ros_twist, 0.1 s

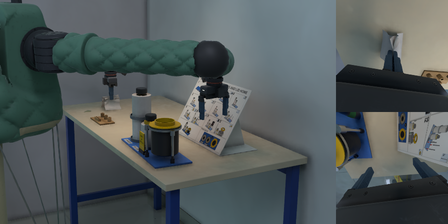R 701 -374 182, 0 0 -100, 100 -7 0, 110. L 840 596 67, 1 1 -100, -34 -94 -1, 2. Base. Camera -720 -1828 697, 61 75 -24, 78 -63 0

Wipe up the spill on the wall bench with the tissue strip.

right_twist: {linear: {x: 0.000, y: 0.000, z: 0.000}, angular: {x: 0.00, y: 0.00, z: 0.00}}
right_gripper: {position: 0.110}
left_twist: {linear: {x: -0.191, y: 0.023, z: 0.012}, angular: {x: 0.00, y: 0.00, z: 0.00}}
left_gripper: {position: 0.000}
cmd_vel: {linear: {x: 0.000, y: 0.000}, angular: {z: 0.00}}
